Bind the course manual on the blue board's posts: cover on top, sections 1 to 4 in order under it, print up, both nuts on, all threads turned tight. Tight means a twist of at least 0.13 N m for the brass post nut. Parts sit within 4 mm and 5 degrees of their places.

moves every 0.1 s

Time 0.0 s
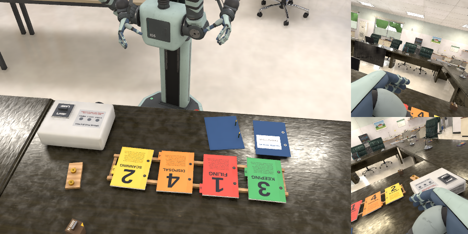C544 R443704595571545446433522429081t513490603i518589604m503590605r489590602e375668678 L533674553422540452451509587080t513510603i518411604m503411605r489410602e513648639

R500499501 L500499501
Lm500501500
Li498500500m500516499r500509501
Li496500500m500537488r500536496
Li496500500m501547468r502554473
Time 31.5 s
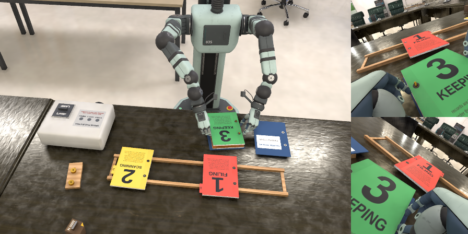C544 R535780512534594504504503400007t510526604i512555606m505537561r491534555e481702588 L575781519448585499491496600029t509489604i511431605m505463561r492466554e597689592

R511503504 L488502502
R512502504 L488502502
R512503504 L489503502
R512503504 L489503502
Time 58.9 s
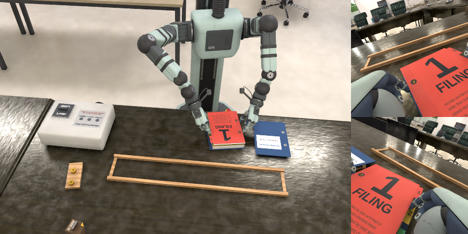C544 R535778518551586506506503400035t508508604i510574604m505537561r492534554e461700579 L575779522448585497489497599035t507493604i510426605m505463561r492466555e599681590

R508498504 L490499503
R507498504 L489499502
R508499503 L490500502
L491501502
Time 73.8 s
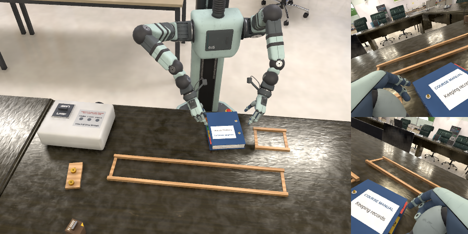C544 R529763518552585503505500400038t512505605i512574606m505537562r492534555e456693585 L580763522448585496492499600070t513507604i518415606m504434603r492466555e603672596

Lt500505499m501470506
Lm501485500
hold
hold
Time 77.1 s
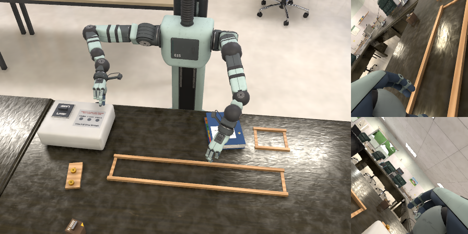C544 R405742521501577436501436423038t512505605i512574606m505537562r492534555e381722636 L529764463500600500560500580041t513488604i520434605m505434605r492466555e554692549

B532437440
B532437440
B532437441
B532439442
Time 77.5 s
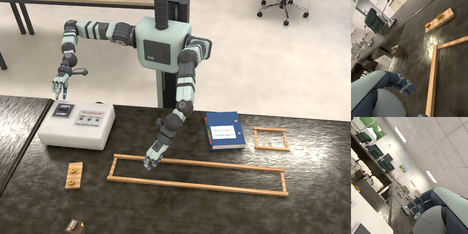C544 R355742533489577437487436425038t512505605i512574606m505537562r492534555e353722651 L467764453500600500573500568041t513488604i520434605m505434605r492466555e508691534

B530442445
B528446449
B526451453
B524456457
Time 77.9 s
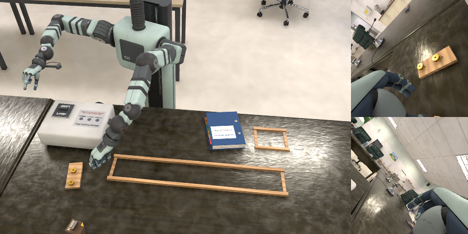C544 R316742549480576439476436427038t512505605i512574606m505537562r492534555e331722667 L415763454501600500583500556041t513488604i520434605m505434605r492466555e466691527

B520463464
B517469470
B513476477
B509484485
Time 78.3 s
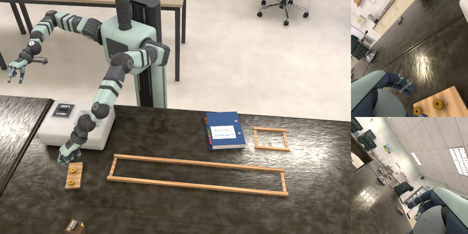C544 R296743561475576441470436430038t512505605i512574606m505537562r492534555e319722678 L386764458501600500587499549041t513488604i520434605m505434605r492466555e441691526

B505492493
hold
hold
hold
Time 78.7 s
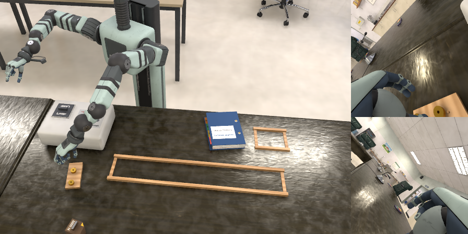C544 R295742562474576441470436430038t512505605i512574606m505537562r492534555e317722679 L385763458500600500587500549041t513488604i520434605m505434605r492466555e437691526

hold
R500500501 L500500501
L502506500
L503512500
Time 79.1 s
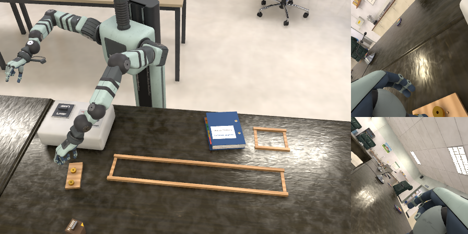C544 R295742562474576441469436430038t512505605i512574606m505537562r492534555e317722679 L384765458500600500587500548041t513488604i520434605m505434605r492466555e437692526

L503518500
L503521500
L503518501
L502513501
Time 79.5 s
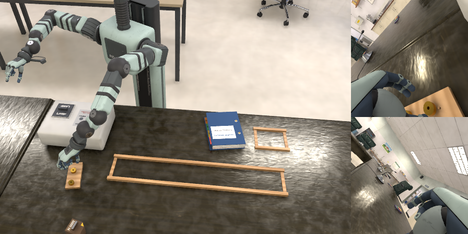C544 R295742562474577441469436430038t512505605i512574606m505537562r492534555e317722679 L385773458500600500587500548041t513488604i520434605m505434605r492466555e436696525

L502506501
hold
hold
L501499500
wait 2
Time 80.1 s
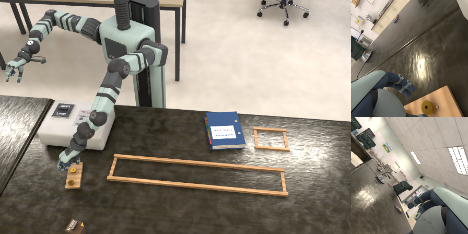C544 R295742562474576441469436430038t512505605i512574606m505537562r492534555e317722679 L385774458500600500587500548041t513488604i520434605m505434605r492466555e436697524

L501509500500499501500
L501518500
L502520500
L502516500
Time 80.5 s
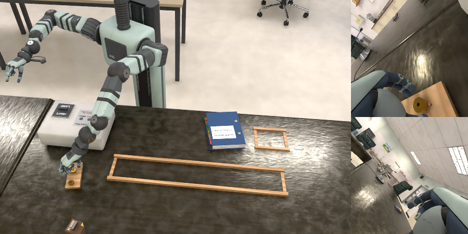C544 R295742562474577441469436430038t512505605i512574606m505537562r492534555e317722679 L385781458500600500587500549041t513488604i520434605m505434605r492466555e436701523

L501508500
L501502501
hold
Lt500498500i500502500m500502500
Lt500495500i500505500m500505500
Lt500491500i500508500m500508500
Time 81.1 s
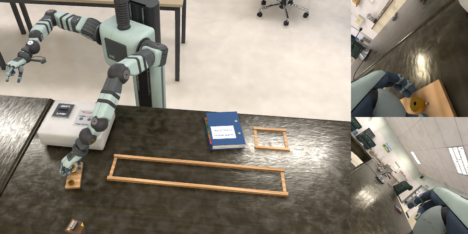C544 R295742562474576441469436430038t512505605i512574606m505537562r492534555e317722679 L385783458500600500587500549038t513486604i520436605m505436605r492466555e436702523

Lt500489500i500510500m500510500
Lt500489500i500511500m500511500
Lt500499500i500501500m500501500
Lt500495498i499502499m500503498r500500499
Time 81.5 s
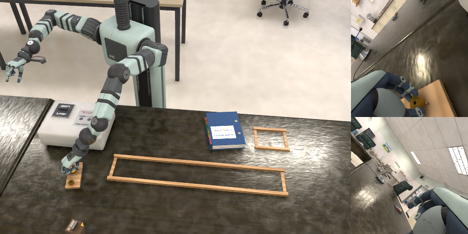C544 R295742562474576441469436430038t512505605i512574606m505537562r492534555e317722679 L385783458500600500587500549019t513477605i520446605m505445606r492466555e436702523

Lt501489496i499503498m500505497r500500497
Lt501487496i499506498m500507497
hold
Lt500490497r500500498
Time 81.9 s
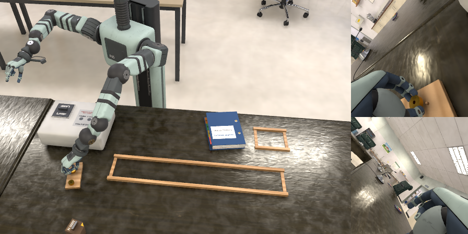C544 R295742562474576441469436430038t512505605i512574606m505537562r492534555e317722679 L385783458500600500587500549017t513475604i520446604m506445605r492466552e436702523

Lr500500498
Lt500494499i500503500m499505499r500500498
L501498501r500500498
L501492501r500500498
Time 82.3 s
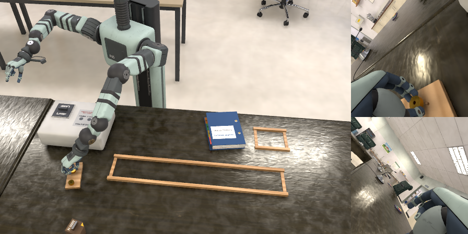C544 R295742562474576441469436430038t512505605i512574606m505537562r492534555e317722679 L385782458500600500587500549017t513476604i520446605m505445605r492466550e436702523

L501486500t500492498i499504499r500499498
L501482500
L502481501t500491497m500505498r500499499
L502479501
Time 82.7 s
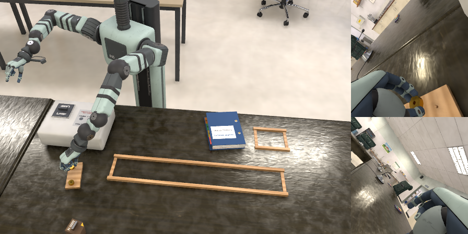C544 R295742562474576441469436430038t512505605i512574606m505537562r492534555e317722679 L385775458500600500587500549017t513475604i520447605m505446605r492465548e436698524

L501477501
L501473500t500491498r500499499
L502469501
L502465501
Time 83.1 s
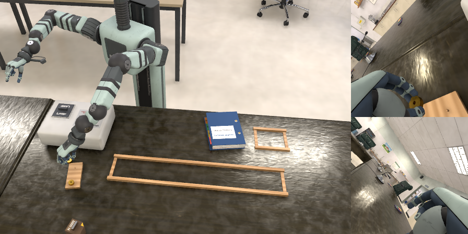C544 R295742562474576441469436430038t512505605i512574606m505537562r492534555e317722679 L385763458500600500587500549017t513475604i520447605m505446605r492464547e438692526

R504499498500500499500t500499500i500501500 L503462502500499500500
R515500490501500496500 L507463505500497500500
R528500481502499493500 L511468509500494500500
R537501474503499491500 L515481511500493500500
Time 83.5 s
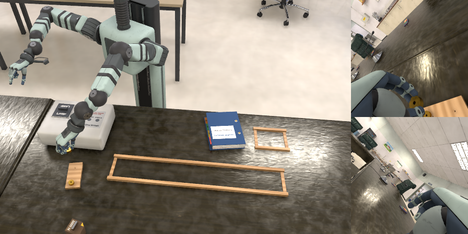C544 R303743556481579442466439428040t512504605i512575606m505537562r492534555e315714675 L388749460499600500584501554016t513475604i520447605m505446605r492464547e439681531

R541501471504499489500 L517493512500492500500
R543502469504499488500 L518500513501491500500
R543502469503499488500 L518500514501491500500
R543501469503499488500 L518499514500491499500t499492498
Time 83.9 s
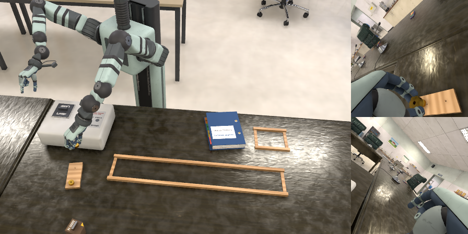C544 R322744543496585447457450424040t512503605i512575606m505537562r492534555e314694655 L395748466500600500576500565016t513475604i520447605m505446605r492464547e439673539

R543501469503499488500 L518499514500491499500
R542502469504499488500e511477448 L518499514500491500500
R542502469504498488500e513483450 L518499514500491500500
R542502468503499488500e516486452 L517499514500491500500
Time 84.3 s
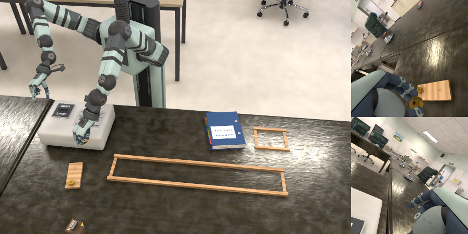C544 R340745530513587452451463421040t512503605i512575606m505537562r492534555e319683633 L402748472500600500567500574017t512476604i520447605m505446605r492464547e438666547

R543502468503499488500 L517499514500491500500
R542502469503499488500 L517500513500491500500
R543502469503499488500 L517499514500492499500
R542502469503499488500 L517499514500492500500
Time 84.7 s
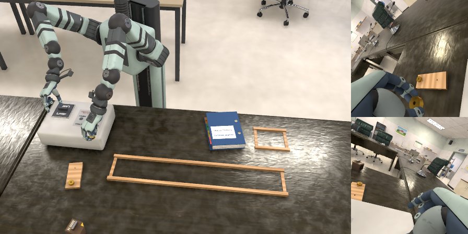C544 R359747516529586457447477418040t512503605i512575606m505537562r492534555e328679614 L409748478500600500557500582017t512476604i520447605m505446605r492464547e437662554

R542502469503498488500 L517499514500491500500
R542502469503498488500 L517500514500491500500e504492512
R542503469503499488500 L517500514500491499500e505492511
R541503470503499488500 L516499514500491500500
